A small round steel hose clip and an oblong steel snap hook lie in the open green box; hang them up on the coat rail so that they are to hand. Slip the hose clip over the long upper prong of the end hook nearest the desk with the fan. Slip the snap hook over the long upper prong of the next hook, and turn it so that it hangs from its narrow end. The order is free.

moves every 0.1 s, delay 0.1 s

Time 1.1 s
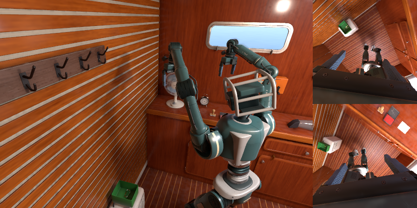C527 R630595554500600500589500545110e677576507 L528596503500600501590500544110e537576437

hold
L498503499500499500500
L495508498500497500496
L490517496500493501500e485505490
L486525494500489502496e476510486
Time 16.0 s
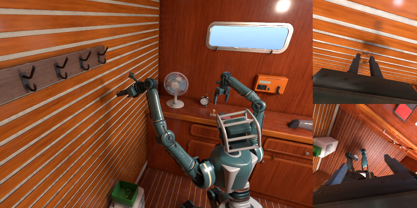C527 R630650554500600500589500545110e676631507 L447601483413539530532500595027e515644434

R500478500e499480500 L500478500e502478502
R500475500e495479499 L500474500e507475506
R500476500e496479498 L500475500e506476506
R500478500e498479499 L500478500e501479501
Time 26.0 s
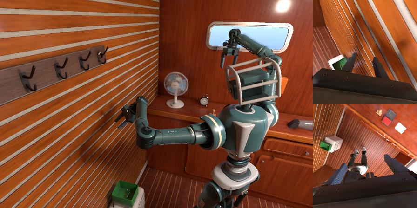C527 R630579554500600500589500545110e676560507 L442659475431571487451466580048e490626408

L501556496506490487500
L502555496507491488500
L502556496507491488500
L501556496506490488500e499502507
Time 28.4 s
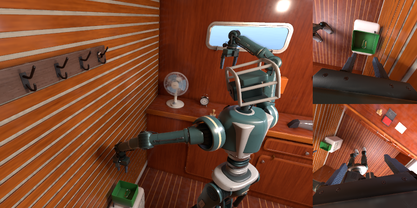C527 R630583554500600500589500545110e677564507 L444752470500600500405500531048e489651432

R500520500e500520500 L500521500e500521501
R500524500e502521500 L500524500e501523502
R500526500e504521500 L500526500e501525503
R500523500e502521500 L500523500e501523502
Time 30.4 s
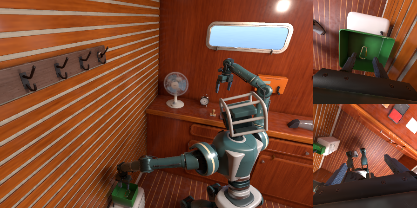C527 R630629554500600500589500545110e678609507 L444799470500600500405500531048e490697432

R500520500e500521500 L500520500e500521500
R500521500e500521500 L500520500e500521500
R500521500e500521500 L500521500e500521500
R500521500e500521500 L500521500e500521500
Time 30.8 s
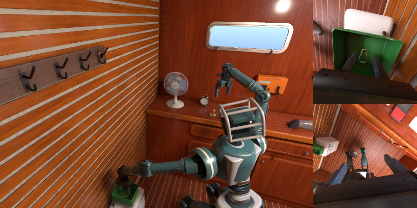C527 R630638554500600500589500545110e678618507 L444808470500600500405500531048e490706432

R500520500e500520500 L500520500e500520500
R500518500e499520500 L500518500e500519499
R500514500e496519500 L500514500e499516497
R500510500e496515500 L500510500e499511497
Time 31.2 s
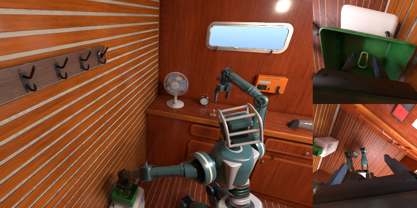C527 R630646554500600500589500545110e677627507 L444816470500600500405500531048e489715432

R500505500e498508500 L500505500e500506499
hold
hold
hold
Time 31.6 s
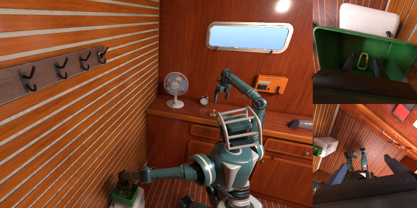C527 R630647554500600500589500545110e676629507 L444817470500600500405500531048e489716431

hold
hold
L501502503500499500500
L502504506
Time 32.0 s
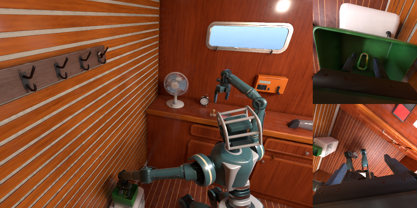C527 R630647554500600500589500545110e676629507 L444817471500600500405500531048e489716432

L503506510500499500500
L504508512500498501500
L504510511499498501500
L503511509
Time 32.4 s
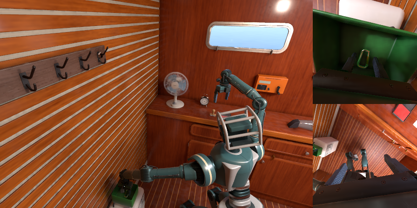C527 R630647554500600500589500545110e676629507 L446820475500600500404500528048e490719436

L501510506500499500500
L500508502
L501505500
L500503499
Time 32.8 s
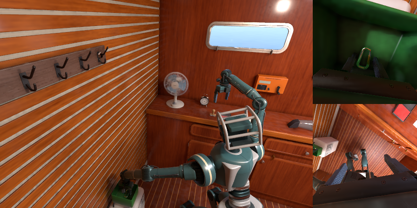C527 R630647554500600500589500545110e676629507 L447824477500600500404500527048e492722439

hold
hold
hold
L500500501500500500471
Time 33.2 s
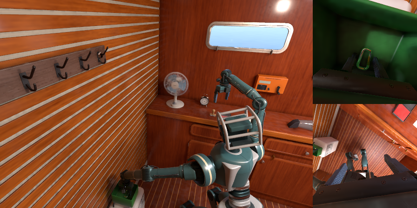C527 R630647554500600500589500545110e676629507 L446824477500600500404500527048e492722439

hold
hold
hold
hold
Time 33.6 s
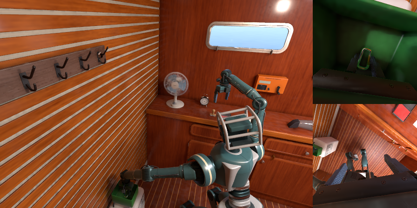C527 R630647554500600500589500545110e676629507 L446824477500600500404500527033e492722439

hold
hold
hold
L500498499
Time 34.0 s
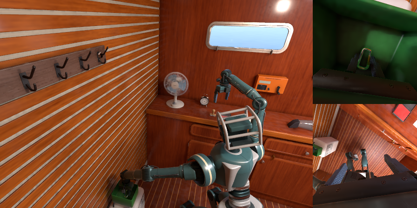C527 R630647554500600500589500545110e676629507 L446824477500600500404500527033e492722439

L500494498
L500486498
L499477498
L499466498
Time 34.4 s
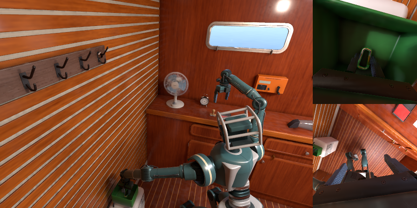C527 R630647554500600500589500545110e676629507 L446818476499600500404500527034e490717435

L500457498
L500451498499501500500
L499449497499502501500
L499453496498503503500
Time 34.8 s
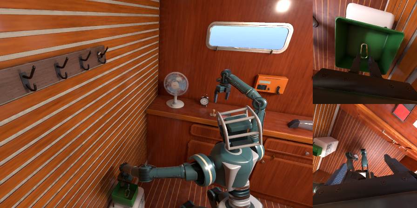C527 R630647554500600500589500545110e676629507 L446798475498600500404498529019e488706425

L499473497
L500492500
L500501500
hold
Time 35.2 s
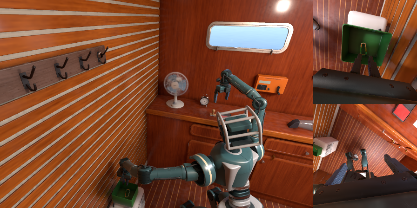C527 R630647554500600500589500545110e676629507 L446790475496600498405497531019e488703421

L500500500
L500502500500498500500
L500506499501496499518
L501513497501493499500
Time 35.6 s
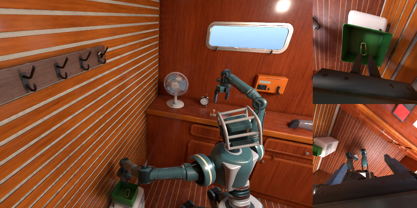C527 R630647554500600500589500545110e676629507 L446792474497600498404497528021e488703421

L501518496501490499525
L501524496501489498500
L501527497501490498500
L501530499501494499500
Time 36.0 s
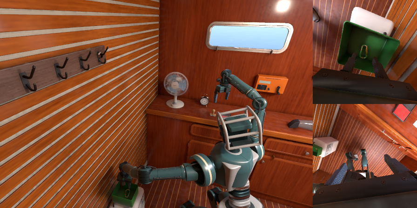C527 R630647554500600500589500545110e676629507 L446801473500600499401500513046e488707424

L500530499501497500500
L500528500
L500524500
L500518500
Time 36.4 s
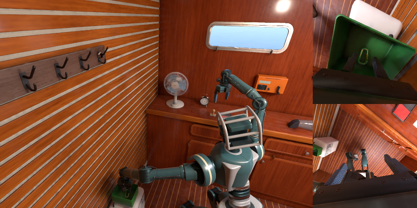C527 R630647554500600500589500545110e676629507 L447814473500600500401500510046e489714430

L499511500
L500505500
hold
hold
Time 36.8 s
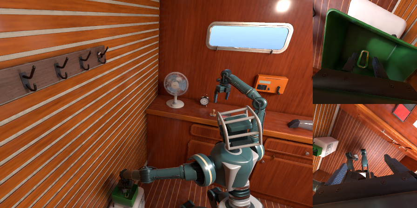C527 R630647554500600500589500545110e676629507 L446817473500600500401500511046e489716431

hold
L500502503
L500504505
L501507507
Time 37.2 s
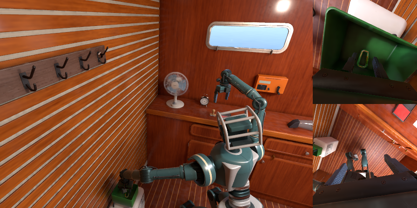C527 R630647554500600500589500545110e676629507 L446818474500600500401500510046e489717433

L502509508
L501510508
L501511506
L500509503
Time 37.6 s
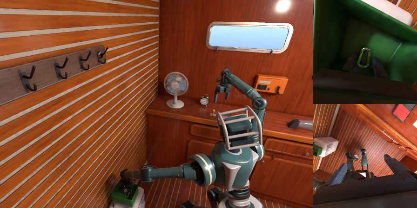C527 R630647554500600500589500545110e676629507 L447822477500600500401500510046e491721437

L500507500
L500504500
hold
L500501500
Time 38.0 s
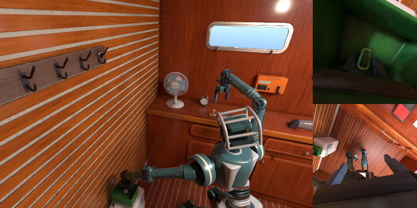C527 R630647554500600500589500545110e676629507 L447824477500600500401500510046e492722438

L500501500500500500472
L500500500
hold
hold
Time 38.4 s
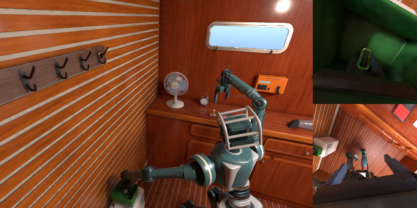C527 R630647554500600500589500545110e676629507 L447824477500600500401500511034e492722438

hold
hold
hold
hold
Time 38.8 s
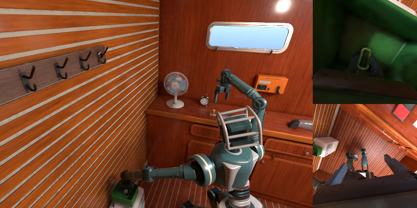C527 R630647554500600500589500545110e676629507 L447824477500600500401500511033e492722438

L500498499
L500494499
L499486499
L500477499
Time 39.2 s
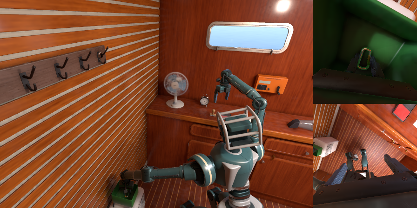C527 R630647554500600500589500545110e676629507 L447821477500600500401500511033e491720436

L500466498
L500457498e493470480
L499451497499500500500
L500449497498501501500
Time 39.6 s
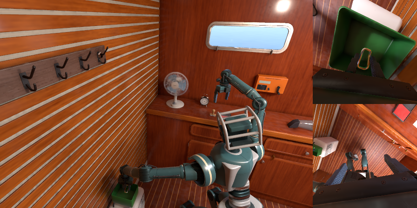C527 R630647554500600500589500545110e676629507 L447803476499600500401499511033e488708427

L499448496497504503500
L498447494496507505500
L497447493495509507500
L496448492494510509500
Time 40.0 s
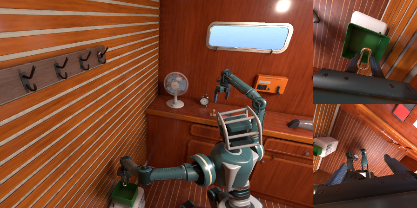C527 R630647554500600500589500545110e676629507 L446780473491599495402492520033e488700416

L496448492493511509500
L496447492493511509500
L496447492493511510500
L495447492493512510500
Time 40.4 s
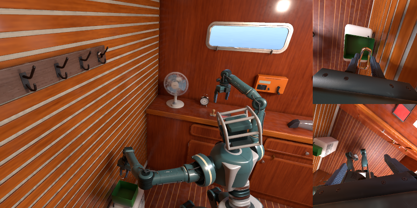C527 R630647554500600500589500545110e676629507 L444757470474596489409480537033e490697408

L495447493493512509500
L496447493493512509500
L496446493493512510500
L496446493493511510500e503491496
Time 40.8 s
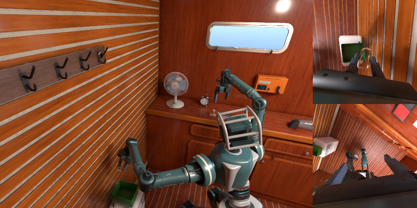C527 R630647554500600500589500545110e676629507 L442733466457589486422472556033e491696405

L496447493493511510500e501491498
L496446493493512510500
L496447493493511509500
L495446494494511510500
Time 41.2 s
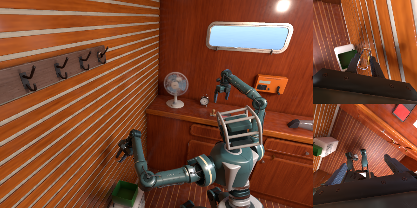C527 R630647554500600500589500545110e677629507 L440709463442580485437467571033e492693404

L495446494494512510500
L496446494493512510500
L496446494493511510500
L496446494494511510500
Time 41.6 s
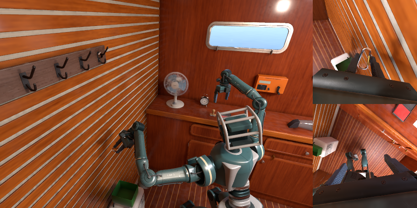C527 R630647554500600500589500545110e677629507 L438685460428569489456467583033e492689405

L496446494494512510500
L496445494494512510500e503484501
L497445495493512511500
L497445495494512511500
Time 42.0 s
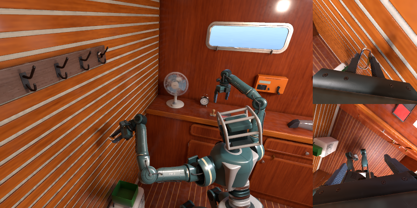C527 R630647554500600500589500545110e676629507 L437661457417556497477470593033e493683406

L496446495494512510500
L497445494494511510500
L498444495493512511500
L497445496493512511500
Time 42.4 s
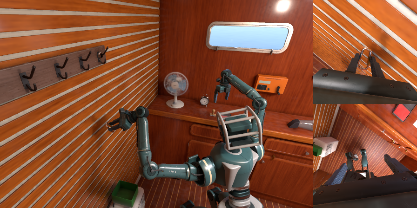C527 R630647554500600500589500545110e676629507 L436637455410543507497478598033e494675408

L497445495494512511500
L498445495494512510500
L498446495494512510500e512473505
L499446495494511511500
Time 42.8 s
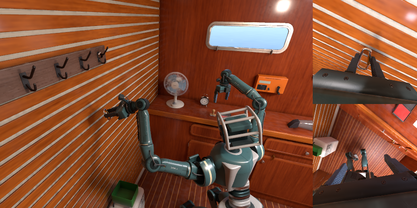C527 R630647554500600500589500545110e676629507 L435613452407530520518489598033e499664411

L499451495495510510500
L499459497496509508500
L499471498497506506500
L500481498498504505500
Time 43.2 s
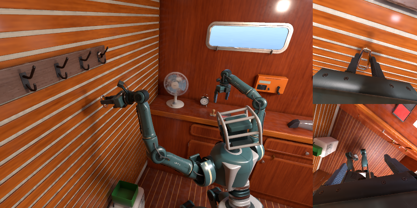C527 R630647554500600500589500545110e676629507 L434595451407521530531498595033e505653415

L500491499
hold
hold
L500500500
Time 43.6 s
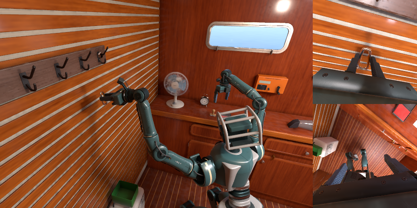C527 R630647554500600500589500545110e676629507 L434593450407519532532500595033e505652415

R500498500 L500498500
R500494500e500494500 L500493500e501493500
R500489500e500487500 L500488500e500488499
R500484500e501483500 L501484500e499484499
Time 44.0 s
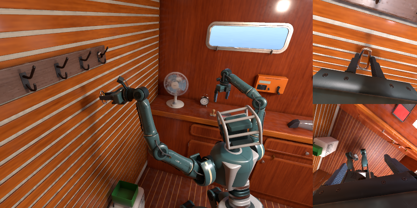C527 R630644554500600500589500545110e676626507 L434590450407519532532500595033e506649416

R500480500e500481500 L500481500e500481500
R500477500e498480500 L500477500e502477502
R500475500e495478498 L500474500e504474503
R500476500e497478498 L500475500e503475502
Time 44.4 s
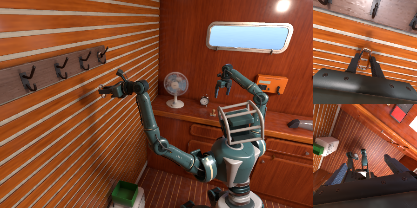C527 R630635554500600500589500545110e675617507 L434580450407519532532500595033e507639416

R500479500e500479499 L500479500e500479500
R500480500e500479500 L500480500e499480499
R500480500e500479500 L500480500e500480500
R500479500e500480500 L500479500e500479501
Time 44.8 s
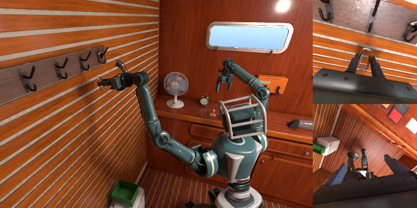C527 R630625554500600500589500545110e675608507 L434571450407519532532500595033e507630416

R500478500e500479500 L500479500e501478501
R500480500e501479500 L500480500e499480499
R500480500e500479500 L501479500e500479500
R500480500e500480500 L500480500e500480500
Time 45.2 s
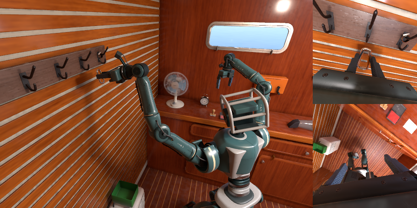C527 R630616554500600500589500545110e675599507 L434561450407519532532500595033e507621417

R500479500e500480500 L500479500e501479501
R500480500e500480500 L500480500e500480500
R500479500e500479500 L500479500e500479500
R500479500e500479500 L500479500e500479500
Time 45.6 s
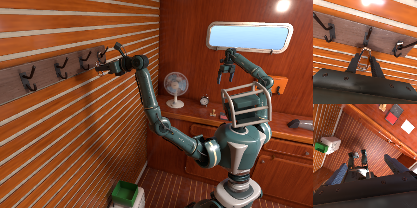C527 R630607554500600500589500545110e675590507 L434552451407519532532500595033e507612417

R500479500e500479500 L500479500e500479500
R500480500e500479500 L500479500e500479500
R500480500e501480500 L500480500e500480499
R500479500e500480500 L500479500e500480500
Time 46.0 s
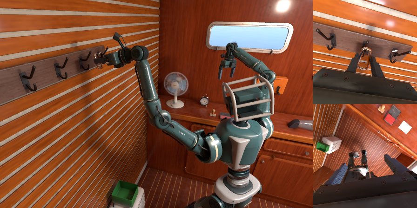C527 R630598554500600500589500545110e675581507 L434543451407519532532500595033e507603416

R501480500e501480500 L500480500e500480500
R500480500e500480500 L501480500e500480500
R500480500e500480500 L501479500e500480500
R500480500e500480500 L500480500e500480500
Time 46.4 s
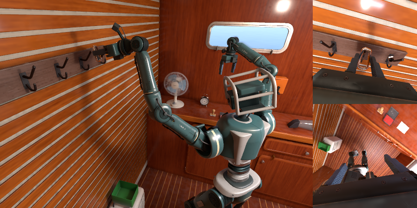C527 R630589554500600500589500545110e675572507 L434534451407519532532500595033e507594417

R500483500e503481502 L500483500e498483498
R500487500e506481501 L500487500e495487496
R500492500e504487500 L500492500e496492497
R500496500 L500496500
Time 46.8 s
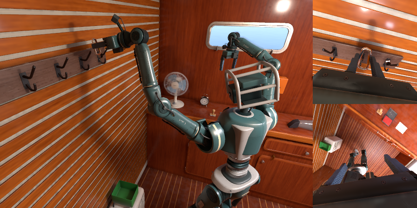C527 R630583554500600500589500545110e677564507 L435528451407519532532500595033e505588415

hold
hold
hold
hold
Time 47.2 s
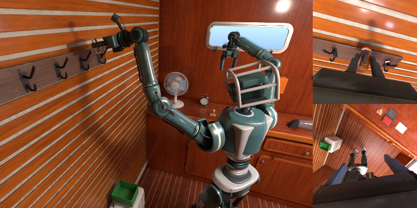C527 R630583554500600500589500545110e676564507 L434528451407519532532500595033e505588415

L497500500
L494501501
L490503502
L488505503499500500500
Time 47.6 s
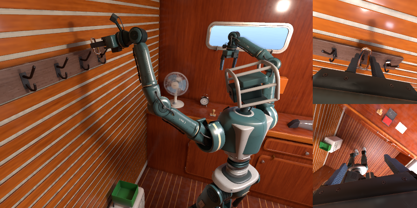C527 R630583554500600500589500545110e676564507 L432529451407519532532500595033e505588416

L487507504
L487508504499500499500
L488509503500500498500
L491509503500500498500
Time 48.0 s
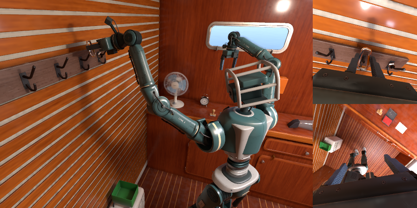C527 R630583554500600500589500545110e676564507 L426532452407521531532500595033e505589418

L492511503499500498500
L492514503499500497500
L493517502499500496500
L494518502498500495500
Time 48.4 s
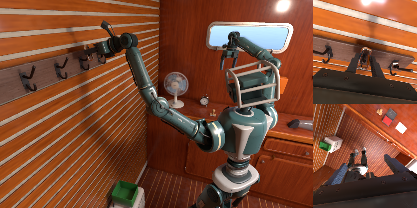C527 R630583554500600500589500545110e676564507 L423538454408526531532500595033e503591418

L494518502498500496500
L494518502499500497500
L494516502
L494514502500500500500
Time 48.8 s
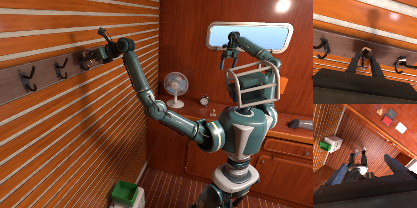C527 R630583554500600500589500545110e676564507 L420546455410530531532500595033e500595417

L494511502501500503500
L495508502502500506500
L496505501503500509500
L496504501504500511500
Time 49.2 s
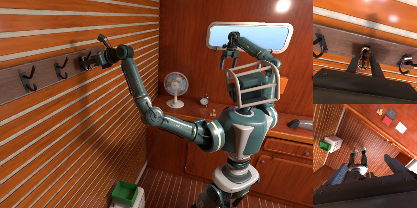C527 R630583554500600500589500545110e676564507 L418550455407522531532500595033e497603412

L496503501504501510500
L498501502503501509500
L499501501502500507500
L499501501501500505500
